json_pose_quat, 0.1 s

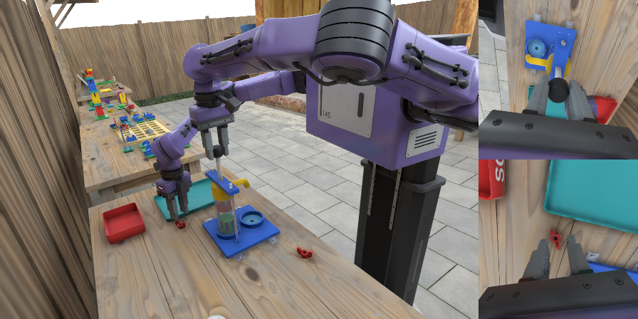R 570 -188 53, 4 0 -100, -84 -53 -4, 30. L 454 -74 266, -1 -1 -100, 99 14 -1, 31. Base. Camera 616 547 525, -30 -86 -41, -92 37 -10
{"right": {"position": [0.570, -0.188, 0.053], "rotation": [0.011, -0.876, 0.482, -0.016], "gripper": 0.030}, "left": {"position": [0.454, -0.074, 0.266], "rotation": [0.000, -0.657, -0.754, 0.004], "gripper": 0.031}, "base": [0.000, 0.000, 0.000]}

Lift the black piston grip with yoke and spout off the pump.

{"right": {"position": [0.542, -0.212, 0.097], "rotation": [0.046, -0.945, 0.307, -0.101], "gripper": 0.066}, "left": {"position": [0.453, -0.075, 0.288], "rotation": [0.000, -0.657, -0.754, 0.003], "gripper": 0.000}}
